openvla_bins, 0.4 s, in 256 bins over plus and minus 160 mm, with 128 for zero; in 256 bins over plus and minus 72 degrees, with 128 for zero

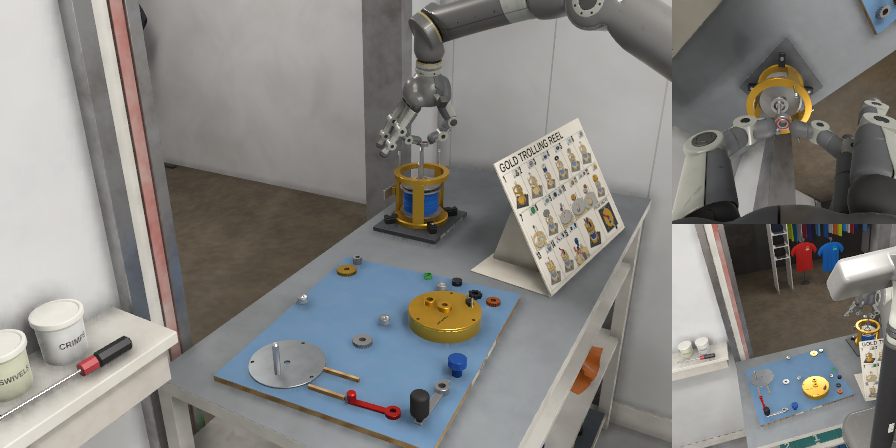R 213 -199 1589, 1 85 52, -98 12 -18, 15, tips 0 -21 158, 30 107 171, 0 16 160, -30 99 175. Base. Camera 1522, -4 -91 -41

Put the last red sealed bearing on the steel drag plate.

128 118 153 128 128 128 1 128 128 128 128 128 128 128 128 128 128 128 128 128 128 128
